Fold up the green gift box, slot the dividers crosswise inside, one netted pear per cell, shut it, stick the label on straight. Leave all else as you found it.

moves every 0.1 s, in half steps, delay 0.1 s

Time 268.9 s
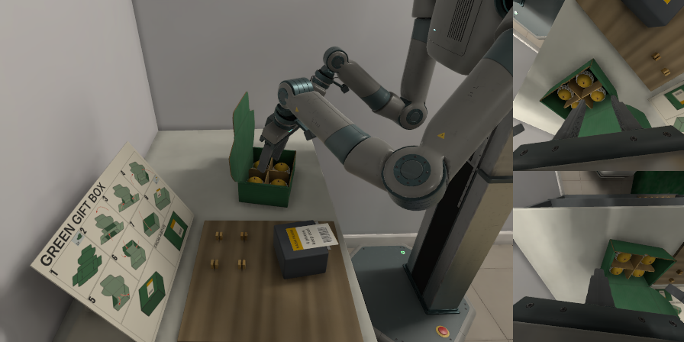C534 R529634518450587495490489401000e633625522 L504636458477592531434509425057e571589373

R430394425517482529500e426490480 L428424428528572526497
R432394423517482529500 L429422426528572526500
R430392425517482529500e415484489 L431432436525574523497
R432394426517482529500e411482494 L431446450522574520500
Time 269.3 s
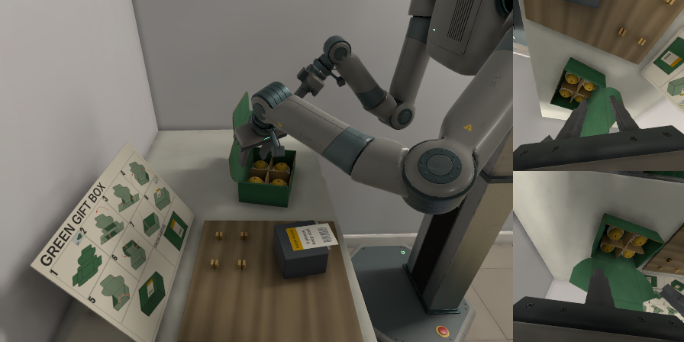C534 R516616504436577498502499400000e618623519 L491623444484582555407507463051e570577358

R432400429515482528500e409480498 L437470474516576512497
R432406432514482526500e410476504 L442490495510574507500
R428418428515480522500e404470498 L455514519506568503497
R422428425519478515500e398460490 L469536537503556503500
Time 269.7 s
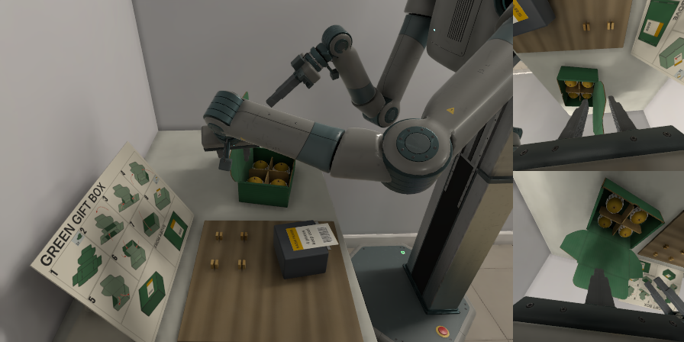C534 R504601493426567498511509401000e604619519 L481621441505577564400504503045e557570368

R413444420520476508500e391452476 L491564557501538501497
R406458416521474501500e388442471 L507582569
R400470413522474496500e390436469 L515572560499508501497
R400476416524474495500 L511544538
